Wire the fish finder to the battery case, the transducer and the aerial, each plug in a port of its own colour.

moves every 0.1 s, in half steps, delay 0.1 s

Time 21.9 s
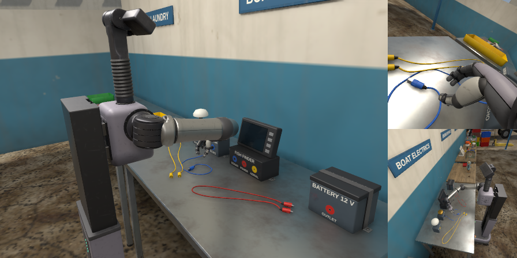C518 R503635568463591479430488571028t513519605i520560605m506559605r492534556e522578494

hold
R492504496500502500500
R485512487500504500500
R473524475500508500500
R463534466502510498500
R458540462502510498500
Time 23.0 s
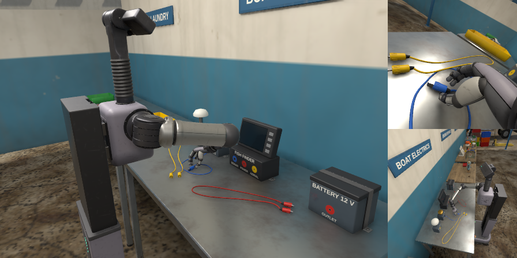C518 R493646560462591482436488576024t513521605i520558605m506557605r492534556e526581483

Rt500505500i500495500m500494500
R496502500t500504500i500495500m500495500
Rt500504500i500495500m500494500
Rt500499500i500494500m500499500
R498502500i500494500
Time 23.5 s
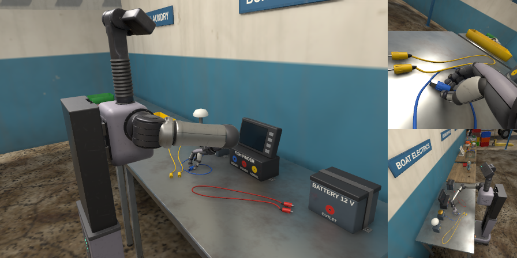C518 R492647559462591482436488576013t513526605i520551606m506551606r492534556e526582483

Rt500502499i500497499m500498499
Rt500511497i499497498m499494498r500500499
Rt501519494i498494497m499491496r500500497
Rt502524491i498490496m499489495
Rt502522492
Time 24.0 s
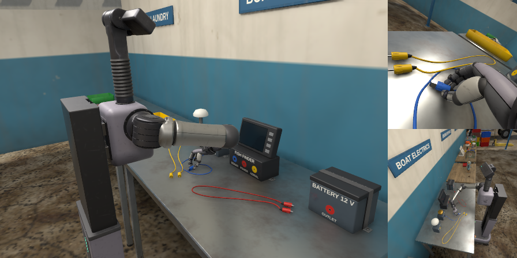C518 R492647559462591482436488576010t513527604i520549605m505550605r492534554e526582483

Rr500500498
R498494496504498498500i498489496m499489495r500500498
R494486490510494496500t502520492r500500498
R489474481522484495500
R483466473534476492500r500500498
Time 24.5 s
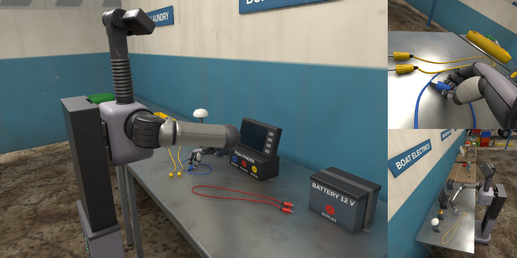C518 R492646558463592485435486574008t513528604i520549605m504549605r492534551e526582482

R478462465549466484500
R474462459557460477500
R472466457561456469500r500501498
R472472457560454463500
R474476459554452456500
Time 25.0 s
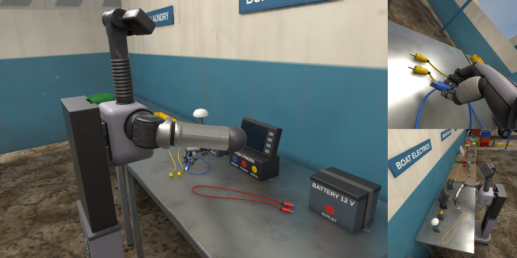C518 R487638550481597516413476542008t513528604i520549605m504549605r492535548e530579467

R478480461548448452500
R482482463538446448500i497489495r500501499
R488484465528442447500
R495484468518438447500
R505486470510436448500
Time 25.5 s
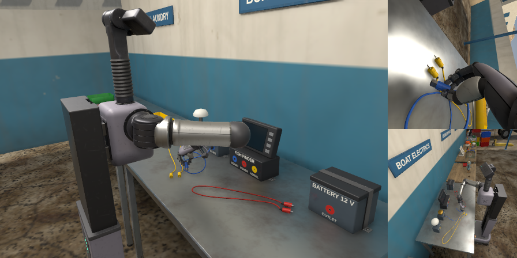C518 R485635544502592540400501504008t513528604i519549605m504549605r492536547e531573462

R515488477504432452500e501466524
R525490481502430456500
R535492486504430462500
R542492490510432466500
R548496494519436471500
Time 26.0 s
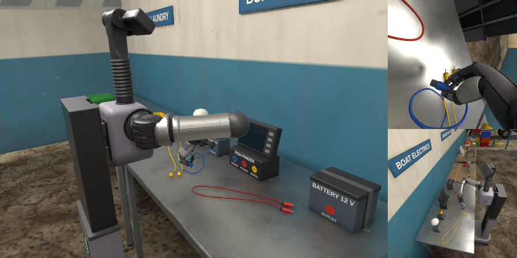C518 R490632539510587548417534456008t513528604i519549605m504549605r492536547e531566466

R552498496529438475500
R556500501539444476500
R560502503547448478500
R564504507553454476500
R566508509557458473500
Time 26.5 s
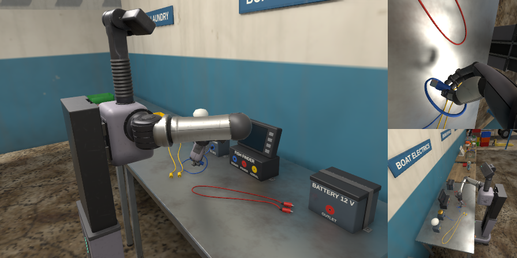C518 R502632540499570571449561439008t513528604i519549605m504549605r492536547e531565458

R570508511559464469500
R571510515560470467500
R571510517554476466500
R565510517543482468500
R551508514531490473500
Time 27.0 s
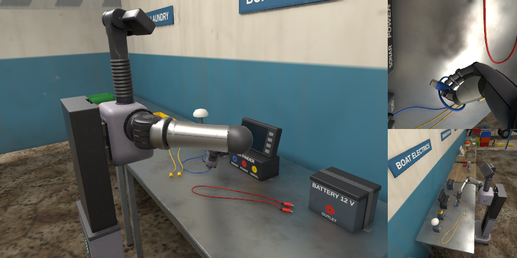C518 R517633543491536593479590463008t513528604i519549605m504549605r492536547e529571443

R536506512519494481500t501520492i499488495r500501500
R520504507510498490500
hold
hold
hold
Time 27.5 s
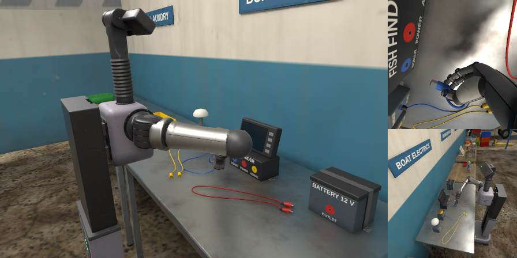C518 R523634545491526596490596474008t513528604i521548605m504549605r492537547e528573441

hold
hold
R498498502
R498500504
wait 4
R506502504498500498500
R516506511494498498500
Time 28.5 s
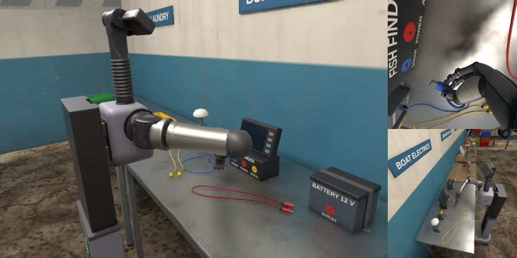C518 R523634545491526596490596474008t512528604i521548605m504549605r492537547e528573441

R531514519490498496500
R543520528488498495500e508510538
R549522530488498493500i496488495m501490495e508510542
R547518530488498495500t502521492i497490497m501489495
R539512524
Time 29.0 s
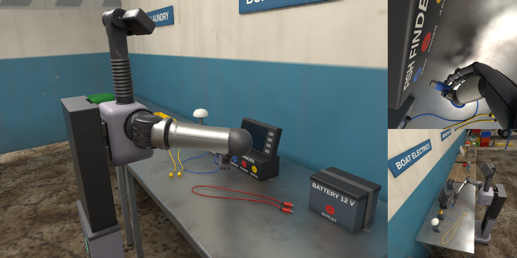C518 R531638550491533594493594467008t512528604i520548605m505549605r492537547e530574447

R531504521496500498500
R525500515t502515495i499493497m499492496
R519498513
R514498509
R514498511t503517494i498492497m499490496
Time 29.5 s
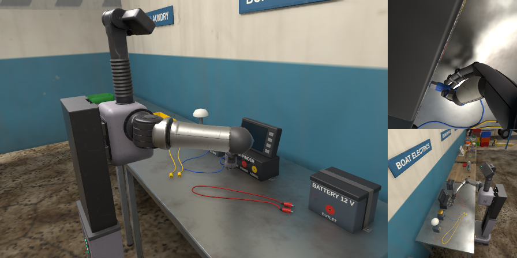C518 R537639553490535593494593464009t512528604i520548605m505550605r492537547e531575453

R512498511t503519493i498491497m500489496
Rt504521492i498490496m500488495
hold
Rt505520492
hold
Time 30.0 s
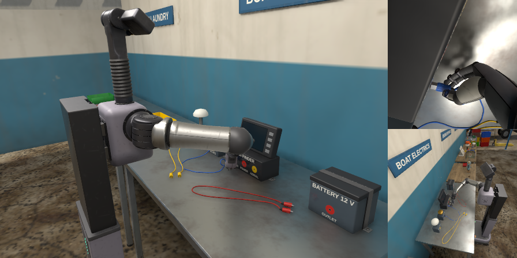C518 R537639553490536593494593464008t511529604i521548605m505551606r492537547e531575453

R508496510
R502496506
R496496502
R490496498
R484496495t505520492m499486494
R486498493
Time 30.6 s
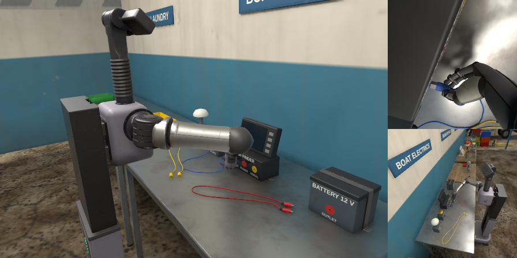C518 R536639553490535593494593464008t512529604i521548605m506551606r492537547e531575453

R488498495
hold
hold
hold
R500498502502500500500
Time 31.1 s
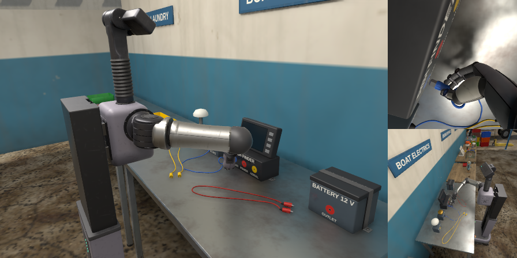C518 R535639552491535593494593464008t514528604i521548605m506549606r492537547e530574452

R502498502502500502500
R506498502504502502500t501521492i497489496m499489495
R510498504
R512498507
R512498509
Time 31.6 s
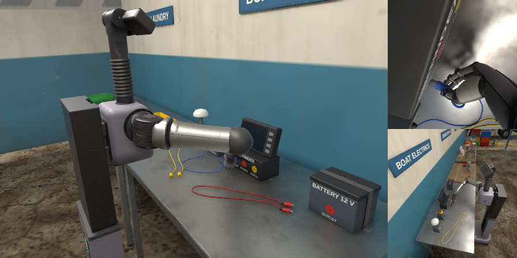C518 R536639552491533594493594466008t514528605i521548605m506549606r492537547e530575451

R510498508
R508498508
R508498506
hold
R506498506
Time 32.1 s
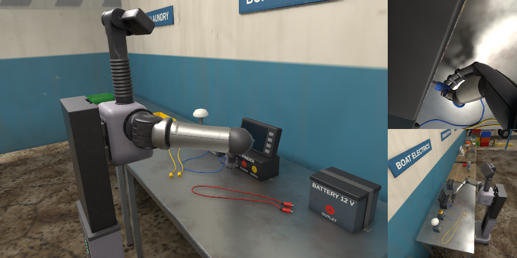C518 R537639553491533594493594466008t513528605i520548605m506549606r492537547e530575452

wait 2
R510496508t503529486i497486494m499485492
R513494513t504531484m498484491
R519492517t503531484i497485493
R525490521
R529488523
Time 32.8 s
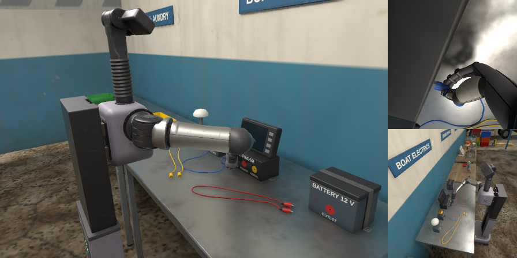C518 R538639553490534593492593465007t514529604i523547605m509550605r492537547e531575454

R531488525i493487494m495484492
R531488525
hold
hold
Rt506526487m501482491
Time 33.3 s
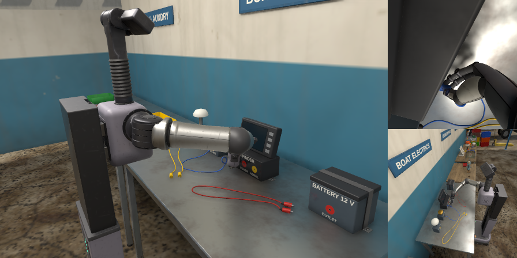C518 R540638554490535593492593465005t510532603i521547605m503552606r492537547e531575455

hold
hold
R507494514
R505496512t507520491i497490495m505485493
R500496508t502507498i499496499m502495499
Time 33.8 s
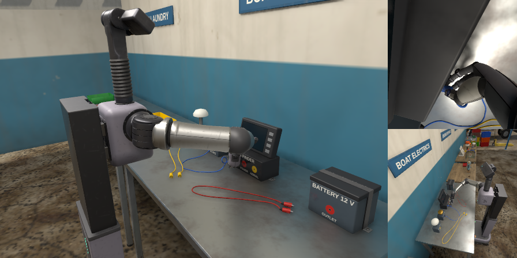C518 R541638555491534593493593465004t507533603i520547605m499552606r492537547e531575455

R496498504t500499500i500501500m499500500
R492498498t500498500i501502500m499502500
R486496491t500497500i500503500m499503500
R481490483498500502500t500496500i500504500m499504500
R477484475494502504500t502490501i500511500m502508499r500499504
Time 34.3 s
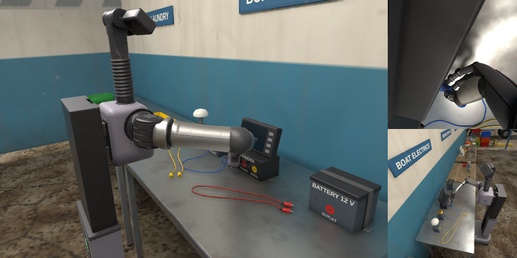C518 R540638554491533594493594466009t508530603i520550605m498555607r492537547e531575453

R467476470486504507500t504490501m505506498r500497505
R457472470473508513500i500507500m506503498r500498505
R445470477459516516500t503496501m504499500r500499505
R439472485445524520500m503498500
R434476495437530517500r500500503
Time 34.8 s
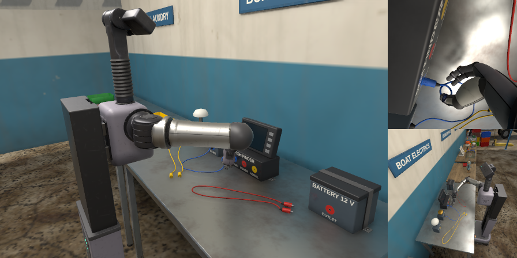C518 R533634548493545589485588454028t511520604i520560605m504561605r492534552e531569451

R436478501435536513500i500499500
R434482507439542511500
R431484511446548510500
R425488515455554514500
R421490516465560518500e489500562
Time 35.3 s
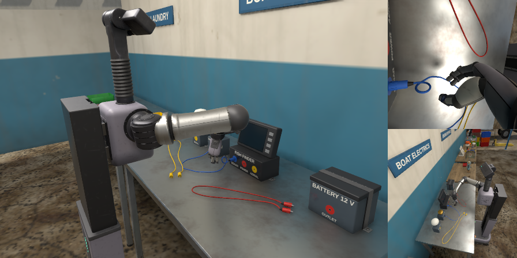C518 R520631547507579561460558429028t512519605i520559605m505560605r492534555e531560469

R417494516477562525500e492510542
R417496516485564531500
R421498516484562537500
R427500519480560541500
R433502519468556541500
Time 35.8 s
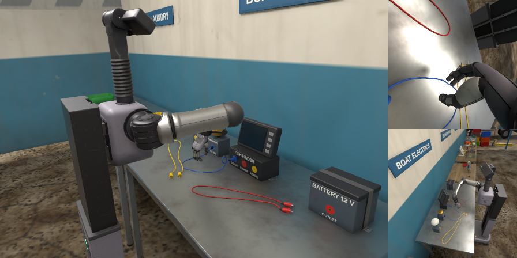C518 R502630550512592537419531450028t512519605i520559605m505560605r492534555e529562480

R439504519458552538500
R445508518446548534500
R449510518441544529500
R451514516435542523500
R451518514433540515500
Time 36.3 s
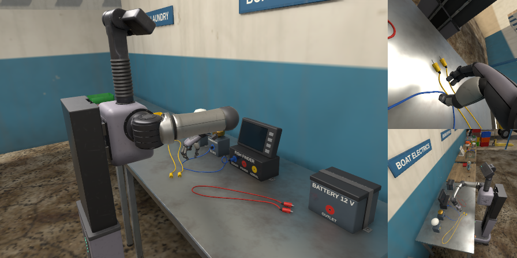C518 R490631552496600506403498477028t512519605i520559605m505560605r492534555e525567489

R454522510438536507500
R458522506446530502500
R466520502460522500500
R474516499474516499500
hold
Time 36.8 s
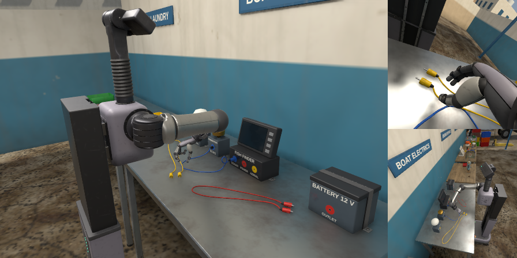C518 R480636553486593465401488506028t512519605i520559605m505560605r492534555e518573502

hold
R498500500
R498500500500500500500
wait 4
R500500498
hold
hold
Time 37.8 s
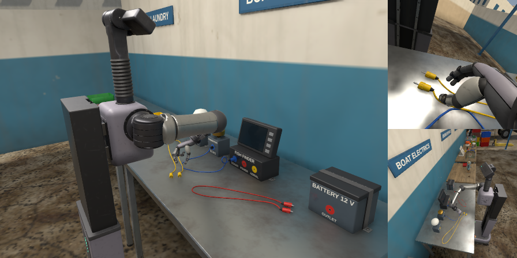C518 R479637553485591461401488511028t512519605i520559605m505560605r492534555e517574503

hold
hold
R498502496
R497508488
R495520478500502500500
R491530470
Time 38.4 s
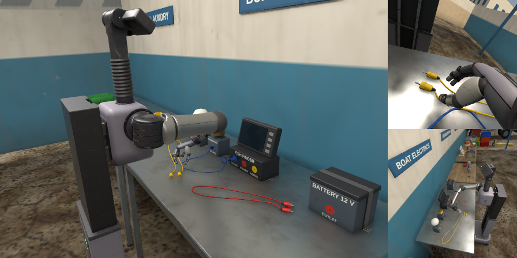C518 R479638552485591461401488511028t512519605i520559605m505560605r492534555e517574502

R492536466
R492536466500502498500
R491532472
R493526480t501505500i500497500m500496500
R495518486t501506500i500496500
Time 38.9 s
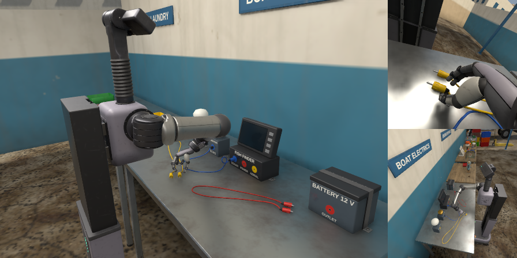C518 R477645545485591461401489512028t512519605i520559605m505560605r492534555e520576498

R496510492i500496500m500495500
Rt500505500i500496500m500495500
Rt500505500i500496500m500495500
R498500500i500496500m500495500
Rt499500500i500496500m499500500
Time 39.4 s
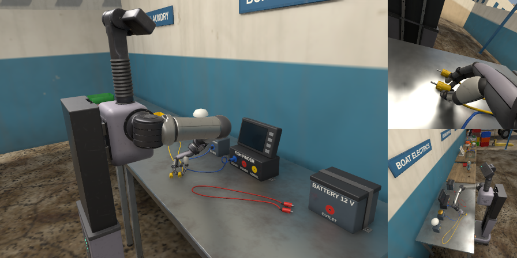C518 R477647544485591461401489512014t513526605i520553605m506553605r492534555e520577497

Ri500496501m500501500
Ri500496500
Rt500506498i499499499m500497499
Rt501514496i498496498m500493498r500500498
Rt502522492i498492496m499490496
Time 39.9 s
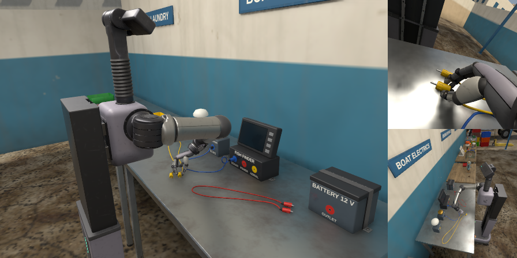C518 R477647544485591461401489512012t513527605i520550605m505552605r492534555e520577497

Rt502518494i499492497m500492497r500500497
R504492498502496500500t501514495m500493497
R512484495508492500500r500500498
R525470489518480499500r500500498
R537462484530470495500
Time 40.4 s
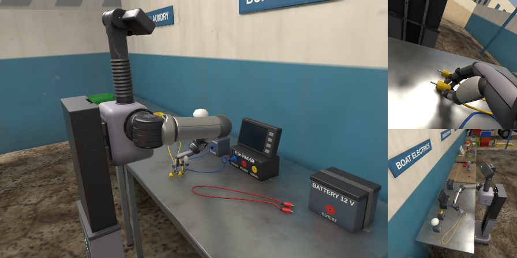C518 R478646543486592463401489509009t513529604i520550605m506552605r492534552e521577496

R543458476542458492500r500500498
R547460472553452486500
R545468468557448481500i498493498r500500498
R545474468557448477500
R546480466553448472500
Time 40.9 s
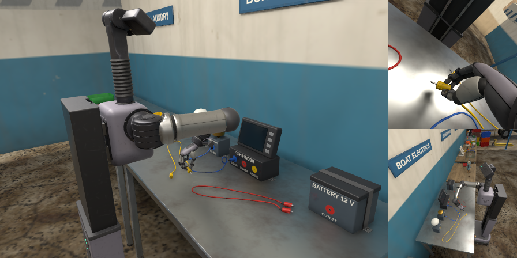C518 R488638539502600494403500475009t513529604i520550605m506552605r492534549e527568486

R550482466549446468500m499493497r500501498
R554484464540442464500
R560486463528438463500
R566488461510434462500e501468468
R572490459494432462500
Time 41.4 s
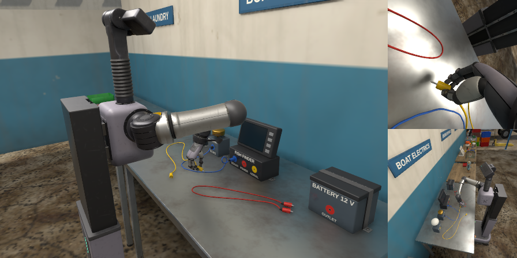C518 R501635532519593530426534442009t513529604i520550605m505552605r492535547e530558472

R576492459478430463500i499492497r500501500
R580492462467430466500t502516494i499491496m500491496
R580494464459430472500t502518493i498490496
R582496466455432474500t502519493i498490496m500490496
R584500468457432474500
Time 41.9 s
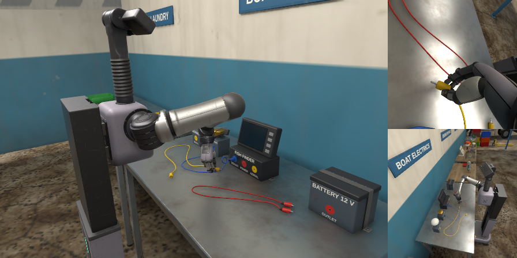C518 R518633524527593526475533409009t513529604i520550605m505551605r492536547e529552472

R587504470463432474500
R583508474473436477500
R577508477481444479500
R561508485489460483500
R542506492495474488500
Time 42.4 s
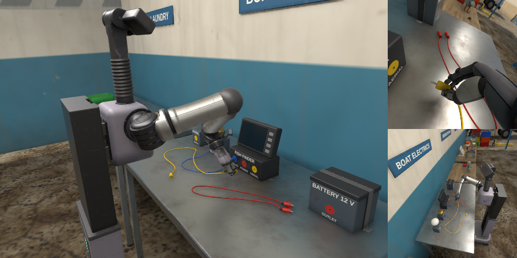C518 R536635517533593519524511403009t513529604i520550605m505551605r492536547e527548476

R522504497t502516494i498491497m499492496
Rt501513496i499493498m499494497
R500498500500498498500
Rm500494497
Rt501514495
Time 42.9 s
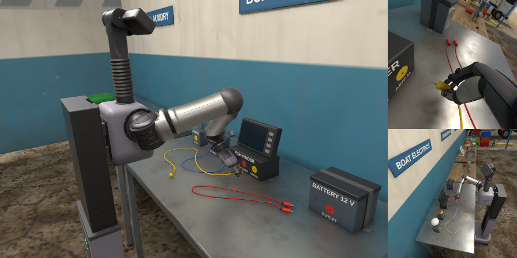C518 R541636517535591520532508406009t513528604i520550605m504551605r492536547e527548475

hold
R504500506
R514504511
R529508519
R541510526
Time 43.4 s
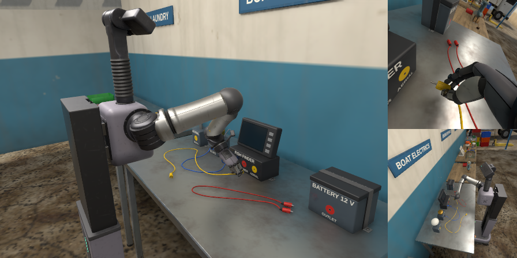C518 R542636518535591520532508406009t513529604i520550605m505551605r492536547e527548475

R545510530
R543506528
R535502524
R529500519
R521498515502500498500
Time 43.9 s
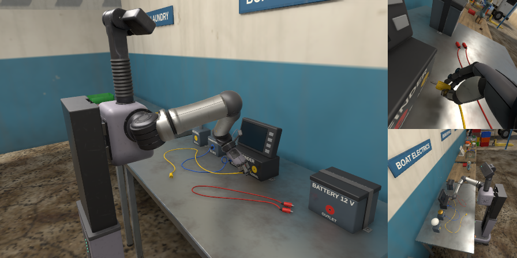C518 R551638523535592520532508406009t513529604i520550605m505551605r492536547e527551479

R518498511
R512498509
R508498506
Rt502515495i498491497m500492497
Rt502517494i498490496
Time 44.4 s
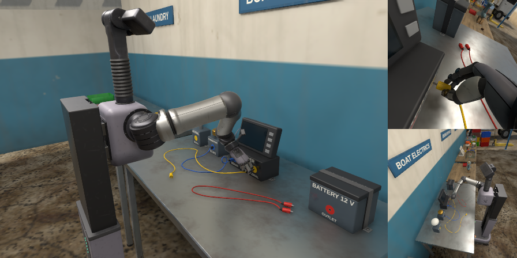C518 R554638525535591520532509406009t512529604i520550605m505551605r492536547e527552480

Rt503519493i498489496m500490496
hold
hold
R504500508t504526487i497485493m500487493
R506500510t504528487i497484493m500486493
R509498514t504528486
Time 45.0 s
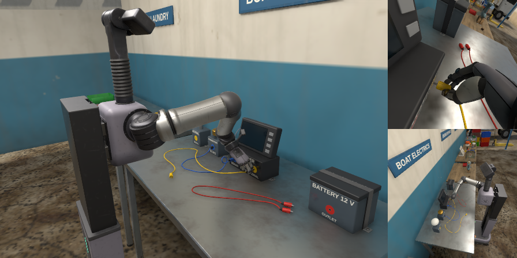C518 R554638525535591520532509406008t512530604i520550605m505551605r492536547e527552480

R513498517
R517498519
R521498523
R523498523
R519500521t504528485i497485494
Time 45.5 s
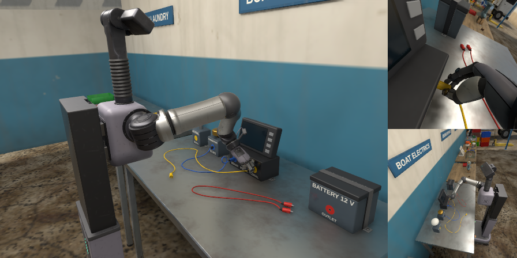C518 R556638526535592520531508405008t512531604i520550605m505552605r492536547e527553481

R517498521
hold
R517500519
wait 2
R515500517
R511500513t504521491i498488496m500487495
R506500508t501507498i499496499m500495499
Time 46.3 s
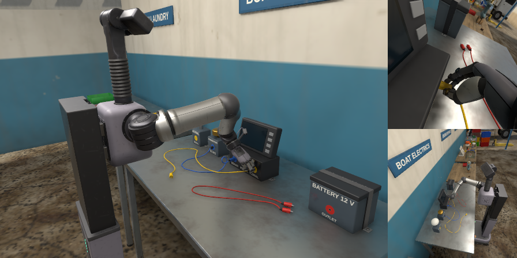C518 R556638527535592519531508405008t511532603i520551606m505553605r492536547e527554482

R500498504t500499500i500501500m500501500
R494498500t500498500i500502500m500502500
R488494493t500497500i500503500m500503500
R483484485500500500500t500496500i500503500m500504500
R479474475500506502500t500491500i499507499m501507499r500499504
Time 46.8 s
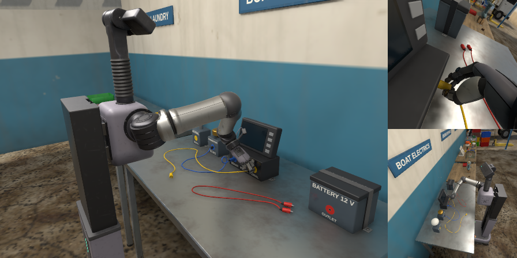C518 R556637527536591521532509406013t511530604i521555606m505556605r492536547e527552481

R480462457500516502500t501491501i499505500m501504500r500498505
R487456439502526502500i499503500m501500500r500498506e507478444
R500460422504538502500r500499504e507480430
R512468408508550502500r500500503
R526480405508558502500r500500502
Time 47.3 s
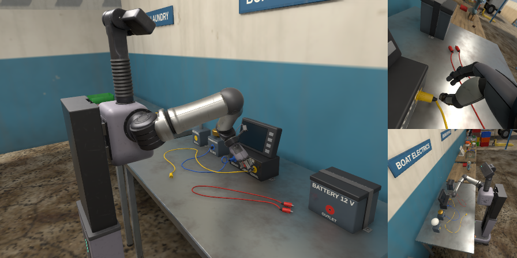C518 R553630517537591517519510402027t512520604i520560606m506560605r492534553e528548472

R536492406506562502500
R544502414498562504500r500500501
R550510420488562507500
R551518426477558511500
R551524432469556513500
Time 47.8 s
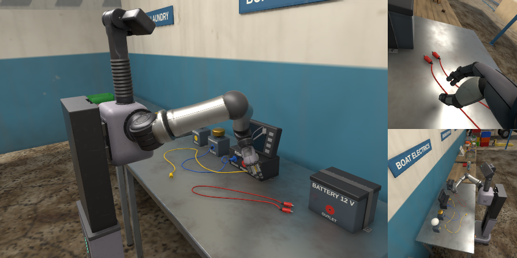C518 R561629496539592501475512404028t512520605i520560606m506559605r492534555e529549460

R545530440467548511500
R538532448472540507500
R528528457480528503500
R519520471488518499500
R509512484494510500500
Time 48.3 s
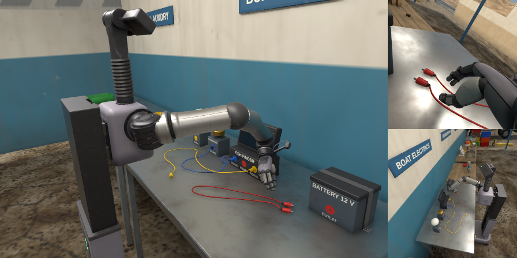C518 R571635483527592471444490418028t512520605i520560606m506559605r492534555e531560468

R502504494
hold
R498498500
hold
R498498498
R496500492
